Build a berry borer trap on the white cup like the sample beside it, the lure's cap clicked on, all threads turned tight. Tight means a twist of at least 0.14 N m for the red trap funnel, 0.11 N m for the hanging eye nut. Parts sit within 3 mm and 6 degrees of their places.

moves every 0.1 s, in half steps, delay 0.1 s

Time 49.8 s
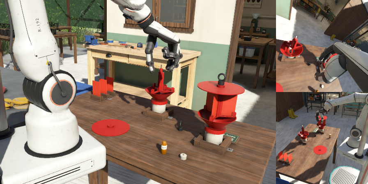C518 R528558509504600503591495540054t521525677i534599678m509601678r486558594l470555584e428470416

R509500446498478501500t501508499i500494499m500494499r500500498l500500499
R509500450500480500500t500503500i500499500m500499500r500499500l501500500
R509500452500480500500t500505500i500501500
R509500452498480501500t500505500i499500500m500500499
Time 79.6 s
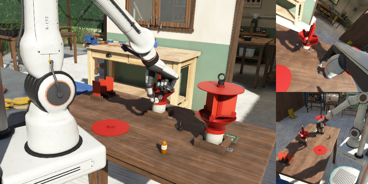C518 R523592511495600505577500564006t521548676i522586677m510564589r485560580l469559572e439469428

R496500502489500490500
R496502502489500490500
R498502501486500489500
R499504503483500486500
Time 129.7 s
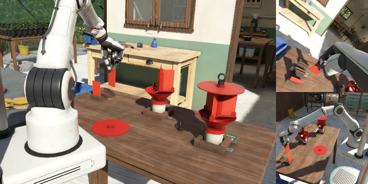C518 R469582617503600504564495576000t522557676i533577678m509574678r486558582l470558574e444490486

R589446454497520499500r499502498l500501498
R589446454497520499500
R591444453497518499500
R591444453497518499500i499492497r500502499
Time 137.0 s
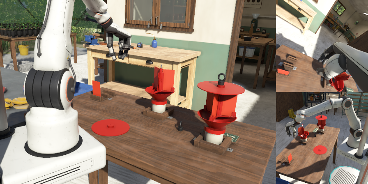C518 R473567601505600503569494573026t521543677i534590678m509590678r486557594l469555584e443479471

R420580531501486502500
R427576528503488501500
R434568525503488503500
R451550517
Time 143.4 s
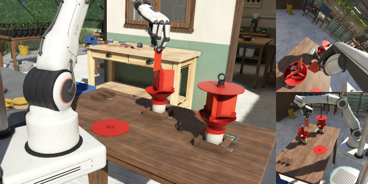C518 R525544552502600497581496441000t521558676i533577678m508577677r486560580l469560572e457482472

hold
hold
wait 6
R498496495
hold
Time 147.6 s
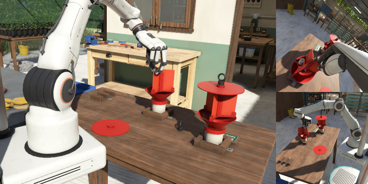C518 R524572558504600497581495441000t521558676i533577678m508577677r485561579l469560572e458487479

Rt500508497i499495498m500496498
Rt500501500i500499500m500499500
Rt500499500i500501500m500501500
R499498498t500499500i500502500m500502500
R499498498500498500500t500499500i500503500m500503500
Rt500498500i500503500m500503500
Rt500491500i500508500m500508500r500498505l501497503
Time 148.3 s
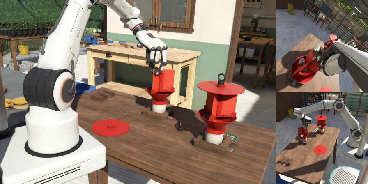C518 R524573558504600497581495442003t521555677i533579678m508579678r485561579l469560572e458487479

R500494496t500488500i500510500m500510500l500498503
R500488496r501496506l500498506
R498480496r500499507l501499504
R499460498m501501500l502497505
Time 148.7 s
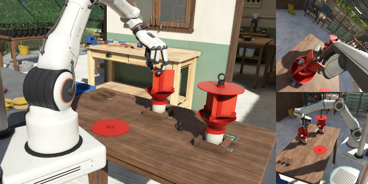C518 R524572558504600497581495442023t521544677i533589678m508589678r486558584l468558576e458486479

R499444498r500500506l501498504
R500446496500502500500r500500503l501498504
R500460496r500500503l501500503
R499478498r500500502
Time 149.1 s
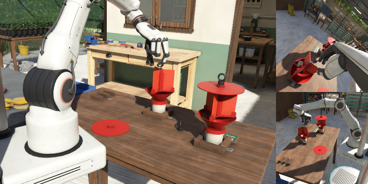C518 R524562558505600497581495442026t521543677i533590678m509590678r486557592l469555582e457485478

Rl500501502
hold
R500498496
Ri500501500
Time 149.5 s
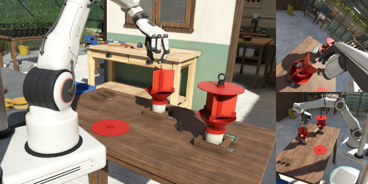C518 R524559558505600497581495441026t521543677i533590678m509590678r486557594l469556585e457485478

R500498496t500494501i500509502m499496497
Rt500476503i497528504m498480480
Rt500458502i496545502m498474456
Rt501453499i493542498m500479441
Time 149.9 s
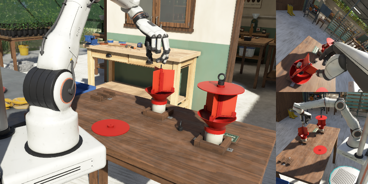C518 R524559558505600497581495441043t521528679i532610682m508575664r486557594l469556585e457485478

Rt501465496i492530494m501493452
Rt500481496i492514495m502500476
Rm501501491
hold
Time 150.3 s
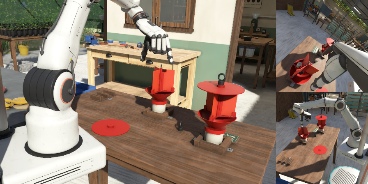C518 R524559558505600497581495441098t521485675i522645677m509562608r486557594l469556585e457485478

Ri500503499
R492504492t500509502i500495501
R479518481t500515502i500490501
R459536468503500501500t500515501i500490500
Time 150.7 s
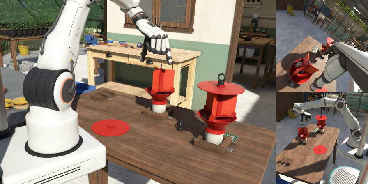C518 R523560557504600497581495441091t521489676i522640679m509562606r486557594l469556585e457485477

R443550455t500510500i500493499
R432562445501502502500t500509499i500493499
R427568443t500510500i500489500
R426570441501500502500t500511500i500489500
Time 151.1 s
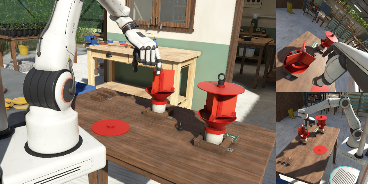C518 R510573547504600498580496441069t522505677i522629678m509562606r486557594l469556585e452479470

R423570440502500504500t500511500i500489500
R423568440t500510500i500489497
R427568443500500504500t500508496i500489490
R427570443t500508491i501488482
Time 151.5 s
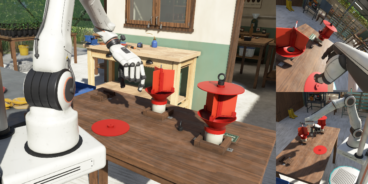C518 R494589535503600500581497441048t521518677i522613676m509562606r486557594l469556585e446475462

R426570441t501510483i502489482
R427566443500500504500i501496491
R433562447t501503491i501497496
R445552454t501505493
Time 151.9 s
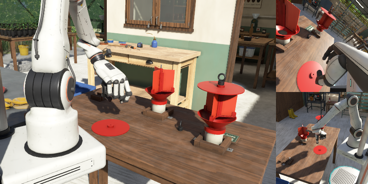C518 R475606521502600500581498441031t523530659i523601658m509562606r486557594l469556585e441474459

R459536468500502504500t501508494i498504511m500499499r500500499l501500499
R476520480t500500499i499502505r500501500l501500500
R491508491t500498502i500501499r500501500
R499502498t499500502i501494492m500500498r500500498l500500498
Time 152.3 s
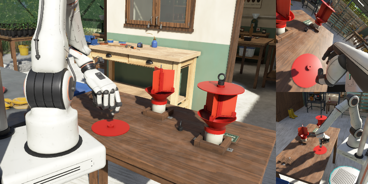C518 R469612516501600500580499440027t523534656i522602664m509562605r486557594l470556585e440474459

Rt500508500i502491494m500500495r500500496l500500496
Rt501511497i502490495r500500496l501500496
R501498497t501500498i500501499m500500503r500500502l500500502
Rr500500503l500500503
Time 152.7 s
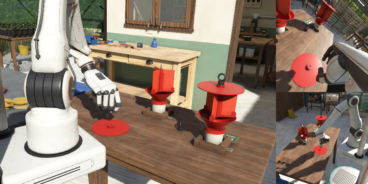C518 R469612516500600500580500440015t524541655i525592655m509562600r486557590l470556581e440474459

Rt500494500
Rr500500501
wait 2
R502500499
R503500501
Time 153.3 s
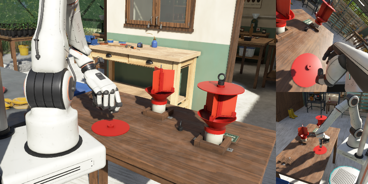C518 R469612516500600500580500440024t524535655i524598656m509562606r486557593l470556584e440474459

hold
hold
hold
R505518507
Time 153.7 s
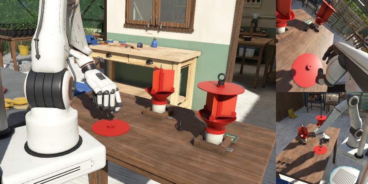C518 R470612516500600500580500440024t524535655i524598656m509562606r486557593l470556584e440474460

R511540515
R518560521
R519566522502498499500
R513562514
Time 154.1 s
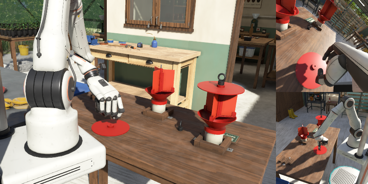C518 R473624521500600499580499440024t524535655i524598656m509562606r486557593l470556584e441480472

R504552505
R502538499
R501524497
R501512497
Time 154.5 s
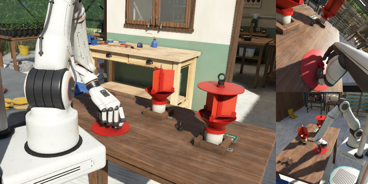C518 R473633522500600500581500441024t524535655i524598656m509562606r486557593l470556584e441484478

R499504498
hold
hold
Ri500501501
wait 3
Rt500503500i500498501
Rt500506500i500496501
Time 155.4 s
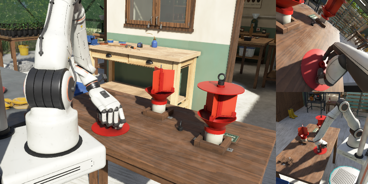C518 R473634522501600500581499441024t524535655i524598656m509562606r486557593l470556584e441484479

hold
Ri500496501
Ri500496501
Ri500496501
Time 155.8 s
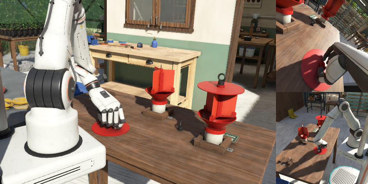C518 R473634522501600500581499441016t524541654i524594656m509562606r486557593l470556584e441484479

Rt500501500i500496501
Rt501503500i501496501
Ri501496501
Rt500498500i500496501
Ri500495501
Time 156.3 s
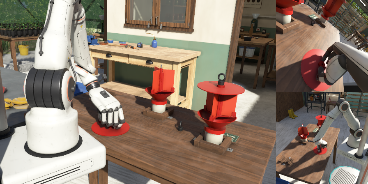C518 R473633522501600500580499441013t524542655i525590656m509562606r486557593l470556584e441484479

hold
Ri500495501
Ri500495500
Rt500505499i500499499m500500499
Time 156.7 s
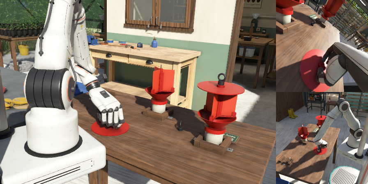C518 R473633522501600500580499441014t524539655i525585656m509561606r486557593l470556584e441484479

Rt501508498i501498498m500500496r500500497l501500498
R501500497t501510498i501496498m500499495r500500496l501501496
R501484497t501508498m500500495r500500496
R503462497m500500495r500500496l501501496
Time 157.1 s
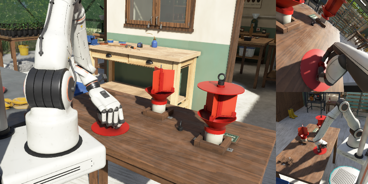C518 R473633522501600500581500441011t524542655i526586656m509561601r486557590l470556581e441484479

R511434500t500504498i500496498m500500495r500500496l501501497
R523414503t500502499i500497499m500500496r500501496l500501497
R535402509500498500500m500500496r499501496l500500497
R542394510500496500500t500504499i501496498m500501497l500501497
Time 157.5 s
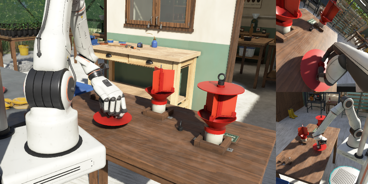C518 R478615523500600501581500442012t524541655i525587657m509561595r486558585l470558577e443477466

R543392509i501495498m500501497r499501497l500501497
R546390510499498498500t500505498m500501497r500501497
R546392510499498498500t501506498i501494498m500501497r500501497l500501498
R544394511499496498500m500501497r500502498l500501498
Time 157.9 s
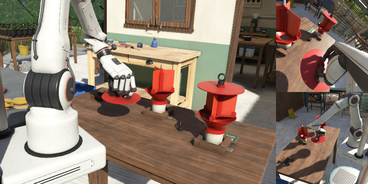C518 R486594525500600501582501443012t524541655i525586656m509563591r486559582l469559574e444473456

R544394511t501507498i501493497m500501498
R549394511499498498500r500502499
R560400513499496498500
R571414517499494498500
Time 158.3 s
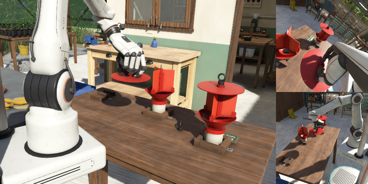C518 R496571528500600501584501445012t525542655i525586656m509564589r486561580l469560572e444471448

R589436522499494498500
R603458525499494498500
R610480526500492500500
R611494528502492499500
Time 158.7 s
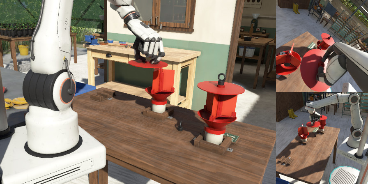C518 R520559535499600500587501451012t525542655i525586656m509564589r486561580l469560572e450473453

R605500526501492497500
R593498522500494496500
R569498518502496495500
R546498510503496497500
